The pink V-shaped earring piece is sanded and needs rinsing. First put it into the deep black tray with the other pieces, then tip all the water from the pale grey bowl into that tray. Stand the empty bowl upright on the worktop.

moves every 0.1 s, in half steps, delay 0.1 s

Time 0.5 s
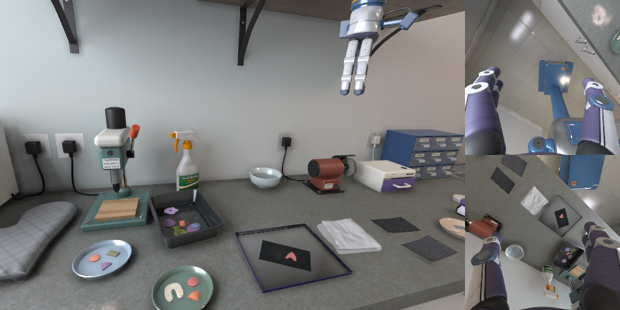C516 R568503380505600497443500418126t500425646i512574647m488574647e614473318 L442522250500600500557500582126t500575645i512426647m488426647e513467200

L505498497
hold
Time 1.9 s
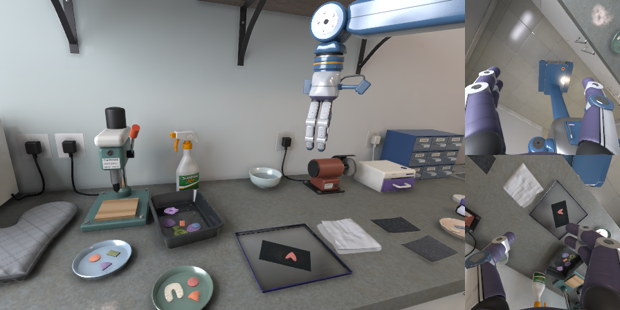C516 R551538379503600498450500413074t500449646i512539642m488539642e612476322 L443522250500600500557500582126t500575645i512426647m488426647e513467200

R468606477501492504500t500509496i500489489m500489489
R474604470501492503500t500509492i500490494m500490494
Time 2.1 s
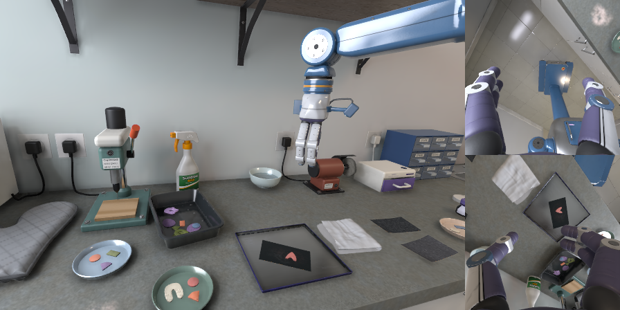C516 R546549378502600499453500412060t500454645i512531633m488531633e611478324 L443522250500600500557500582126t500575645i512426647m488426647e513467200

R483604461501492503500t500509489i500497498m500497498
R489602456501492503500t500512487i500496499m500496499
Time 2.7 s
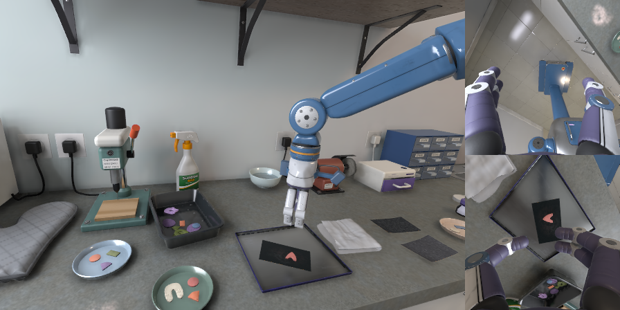C516 R541579367501600500460500408036t500472630i512525631m488525631e608481328 L443522250500600500557500582126t500575645i512426647m488426647e513467200

R503550478t500502500i500499500m500499500
R505534485
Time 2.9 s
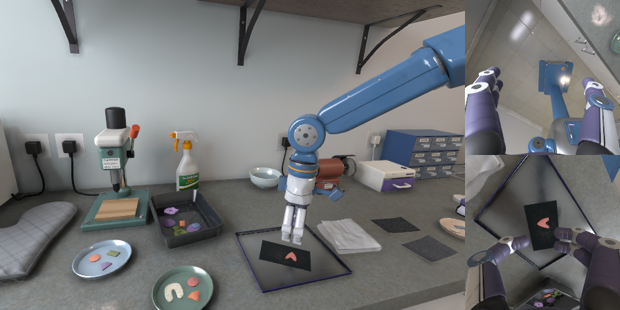C516 R540586364500600499461500408035t500471631i512523630m488523630e605482330 L442522250500600500557500582126t500575645i512426647m488426647e513467200

R507516492i500502500m500502500
hold
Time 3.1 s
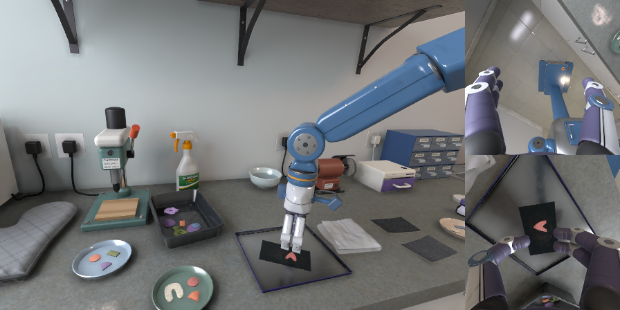C516 R540589363500600499461499408033t500474630i512524631m488524631e603483331 L443522250500600500557500582126t500575645i512426647m488426647e513467200

Ri500501500m500501500
hold
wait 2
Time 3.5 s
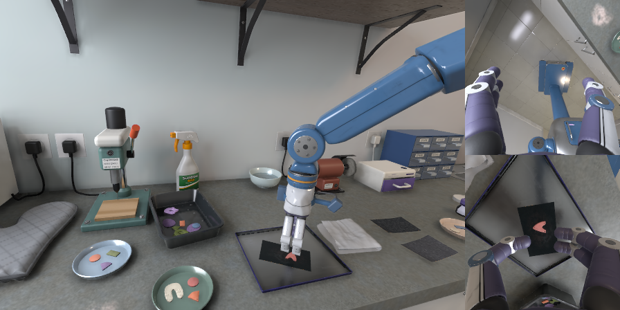C516 R540589363500600499461499408033t500474630i512525630m488525630e604483331 L443522250500600500557500582126t500575645i512426647m488426647e513467200

R511496497
hold
R511496497
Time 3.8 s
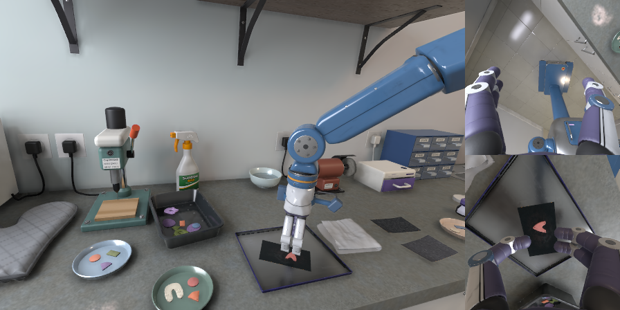C516 R540589363500600499461499408033t500474630i512525630m488525630e604483331 L442522250500600500557500582126t500575645i512426647m488426647e513467200

hold
hold
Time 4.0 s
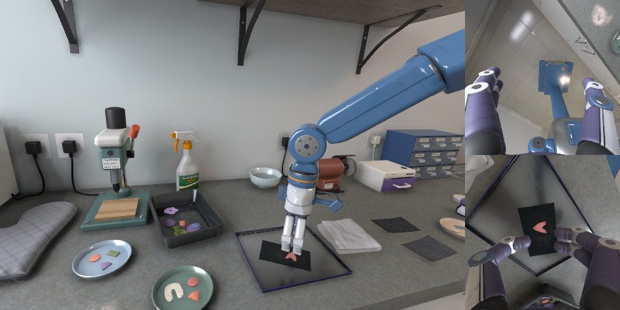C516 R540589363500600499461499408033t500474630i512525630m488525630e604483331 L443522250500600500557500582126t500575645i512426647m488426647e513467200

R509498499
R508504501
R510516501503502499500
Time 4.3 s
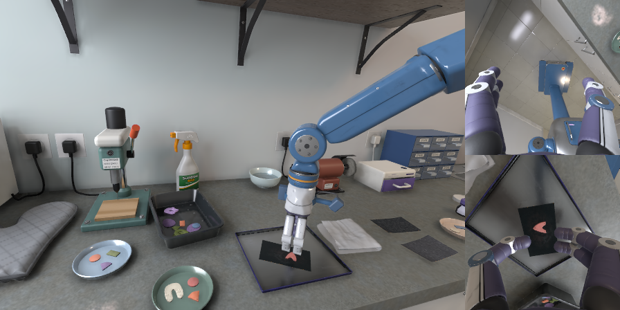C516 R540589363500600499461499408033t500474630i512525630m488525630e604483331 L443522250500600500557500582126t500575645i512426647m488426647e513467200

R510528503503504499500
R510538503500506500500
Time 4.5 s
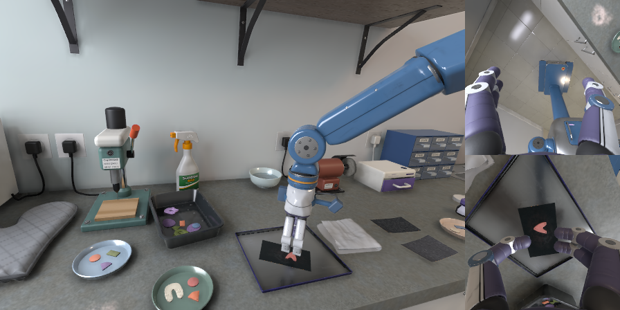C516 R540590363500600500461500408033t500474630i512525630m488525630e604484331 L443522250500600500557500582126t500575645i512426647m488426647e513467200

R510540503500506500500
R510530501
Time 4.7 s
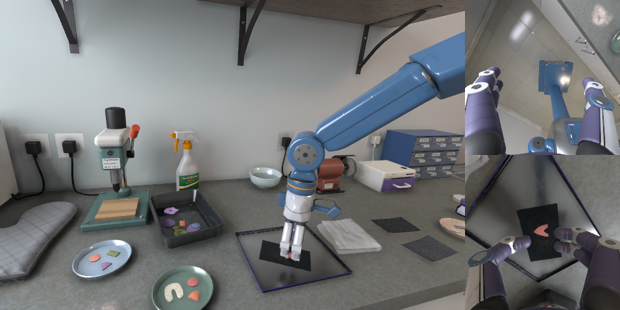C516 R540595364500600500459500409033t500474630i512525630m488525630e602486334 L443522250500600500557500582126t500575645i512426647m488426647e513467200

R511518499
R509512497
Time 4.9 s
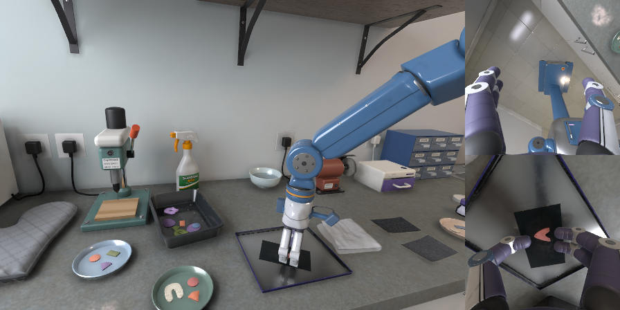C516 R540598364500600500458500409033t500474630i512525630m488525630e601487334 L443522250500600500557500582126t500575645i512426647m488426647e513467200

R509508497
hold
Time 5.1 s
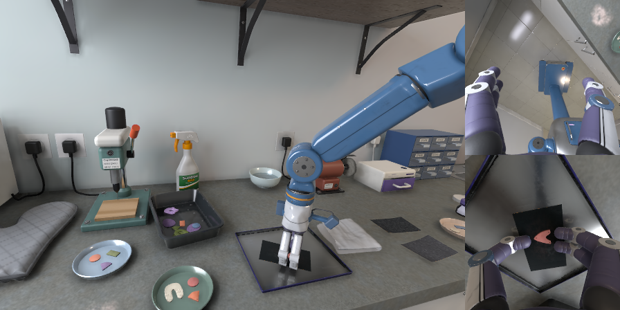C516 R541600364500600500458500409033t500474630i512524630m488524630e600488335 L443522250500600500557500582126t500575645i512426647m488426647e513467200

hold
hold
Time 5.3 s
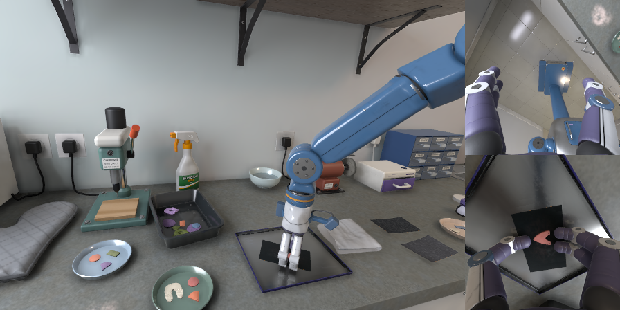C516 R541600364500600500458500409033t500474630i512524630m488524630e600488335 L443522250500600500557500582126t500575645i512426647m488426647e513467200

Rt500505500i500496501m500496501
hold
Ri500495501m500495501
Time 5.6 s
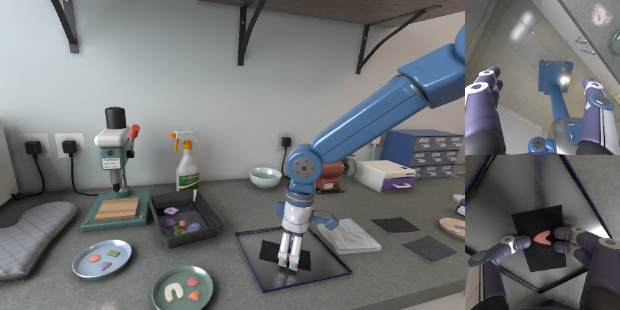C516 R540600364500600500458500409030t500476630i512523630m488523630e600488335 L443522250500600500557500582126t500575645i512426647m488426647e513467200

Rt500503500i500495500m500495500
Ri500495500m500495500
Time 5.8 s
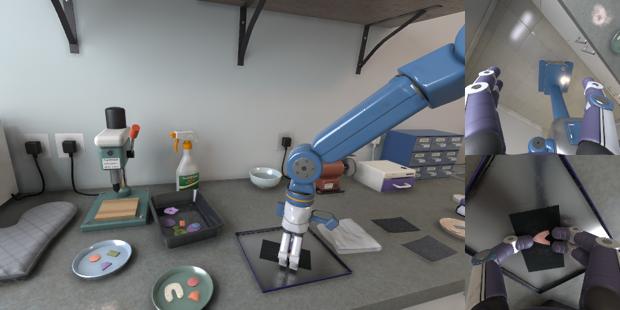C516 R540600364500600500458500409024t500479630i512520630m488520630e600488335 L443522250500600500557500582126t500575645i512426647m488426647e513467200

R511498499t500498500i500495500m500495500
Rt500497500i500495500m500495500
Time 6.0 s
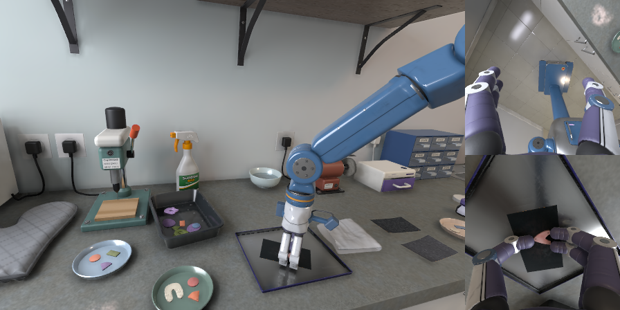C516 R540600364500600500458500409021t500480630i512517630m488518630e600488335 L443522250500600500557500582126t500575645i512426647m488426647e513467200

R509500497i500495500m500501500
Ri500495500
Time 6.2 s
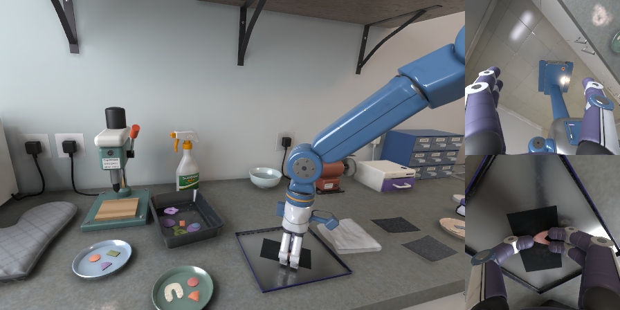C516 R541600364500600500458500409020t500477629i512514630m488515630e600488335 L443522250500600500557500582126t500575645i512426647m488426647e513467200

Rt500502500i500500501m500500501
R509498499t500505499i500499499m500497499
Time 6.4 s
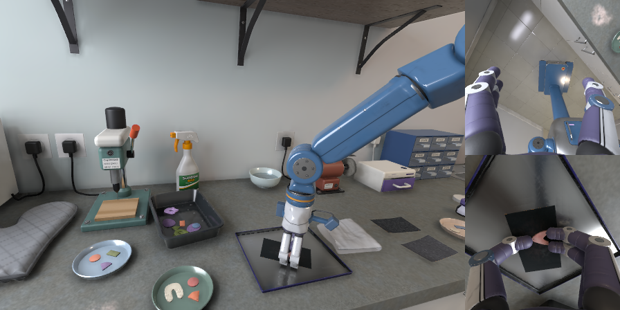C516 R541600364500600500458501409021t500477629i512512630m488517630e600488335 L443522250500600500557500582126t500575645i512426647m488426647e513467200

Rt500506499i500499499m500495499
hold
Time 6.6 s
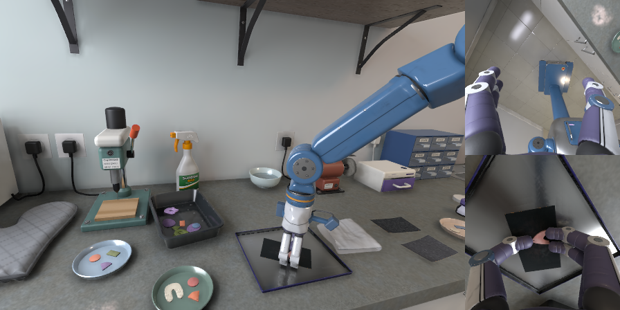C516 R541600364500600500458500409020t500478629i512512630m488516631e600488335 L443522250500600500557500582126t500575645i512426647m488426647e513467200

R511500499
Rt500505498i500498499
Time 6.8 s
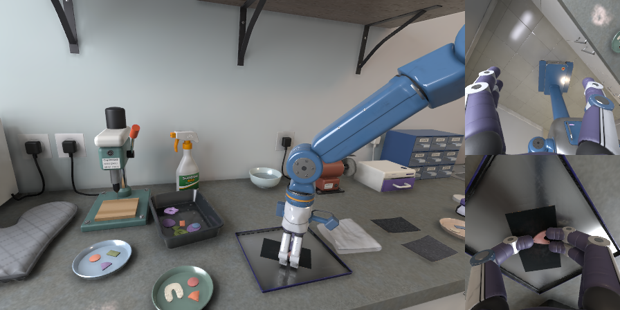C516 R541600364500600500458500409019t500478630i512513630m488516631e600488335 L443522250500600500557500582126t500575645i512426647m488426647e513467200

hold
hold
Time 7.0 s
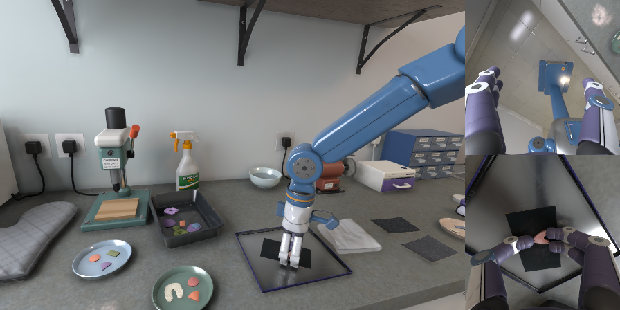C516 R541600364500600501458501409019t500478630i512513630m488516631e600488335 L443522250500600500557500582126t500575645i512426647m488426647e513467200

R509492499
R509484499
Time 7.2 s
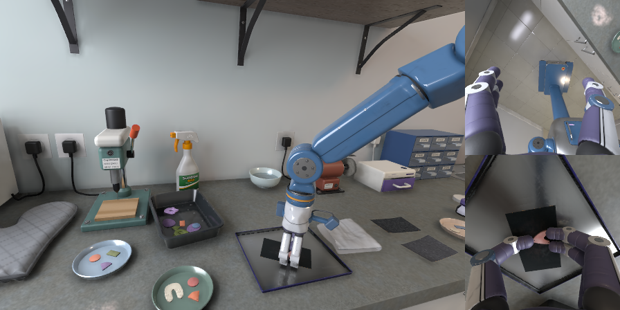C516 R541599364500600500458500409019t500478630i512513630m488516631e601488335 L443522250500600500557500582126t500575645i512426647m488426647e513467200

R509474499
R504466499
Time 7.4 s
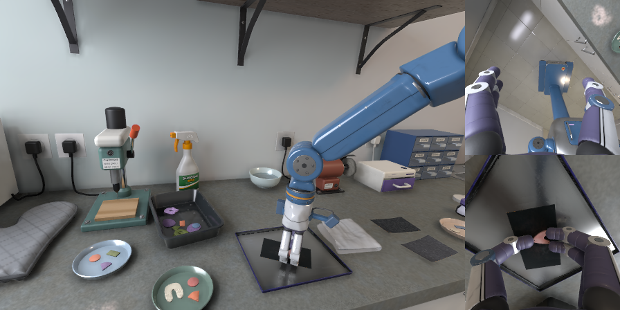C516 R540597364500600500458500409019t500478630i512513630m488516631e601487334 L442522250500600500557500582126t500575645i512426647m488426647e513467200

R490452505501502503500
R470442515502502507500
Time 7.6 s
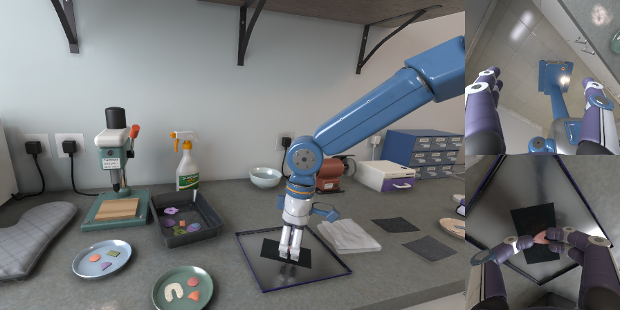C516 R539593365499600501458501409019t500478630i512513630m488516631e601485332 L443522250500600500557500582126t500575645i512426647m488426647e513467200

R450442526505500510500
R435450531506500513500
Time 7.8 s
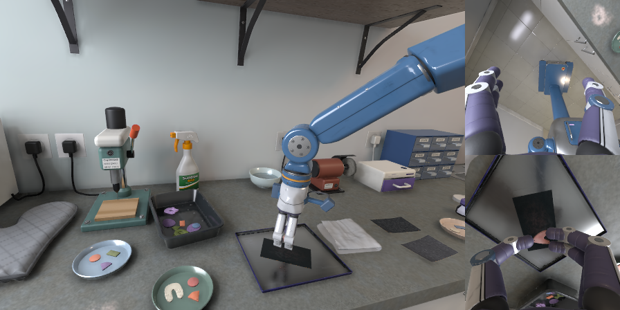C516 R535588366497600502458500409019t500478630i512513630m488516631e600483331 L443522250500600500557500582126t500575645i512426647m488426647e513467200

R425464537507500517500
R419476541508500520500
